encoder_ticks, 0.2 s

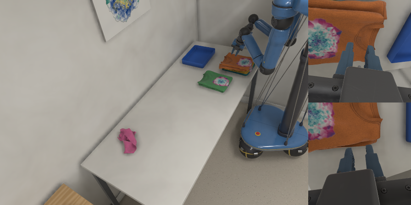R joints -1 -10 134 13 -105 -85, 402 -160 975, 30 23 -93, 95 -1 30, 24. L joints -38 0 124 -5 -105 124, 401 -12 975, 31 -13 -94, 95 -1 31, 24. Torso joints 737. Base. Camera -90 1655 2086, 49 -55 -68, -83 -53 -16
2036,1930,3573,2200,849,1081,24,1614,2048,3459,1988,854,3463,24,737,0,0,2048

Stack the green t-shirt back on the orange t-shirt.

1994,1951,3550,2183,860,1176,40,1661,2045,3459,2011,860,3366,40,737,0,0,2048
